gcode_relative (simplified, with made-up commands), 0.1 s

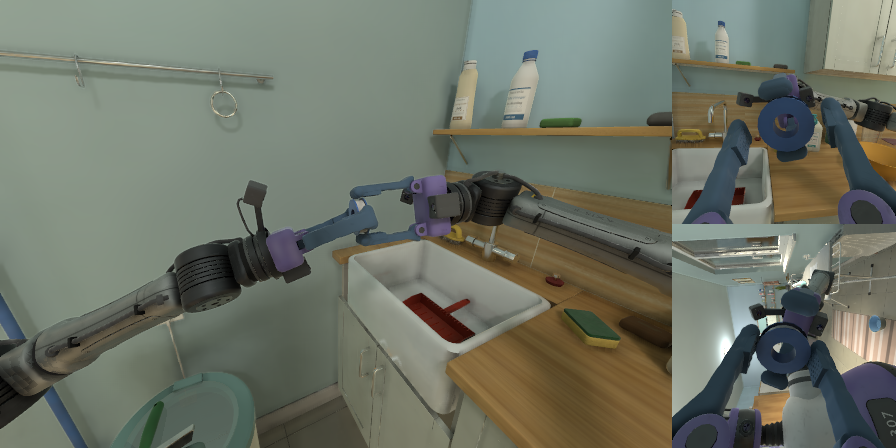R 464 72 355, -47 88 -7, -24 -20 -95, 51. L 457 84 351, 51 -81 28, -85 -42 32, 74. Camera 130 24 467, 90 25 -35, 26 -97 0

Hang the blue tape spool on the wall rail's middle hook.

T1 G91 G1 X0.0 Y0.0 Z0.0 A0.0 B0.0 C0.0 S46.9
T2 G91 G1 X0.9 Y-0.1 Z0.0 A0.0 B0.0 C0.0 S47.0
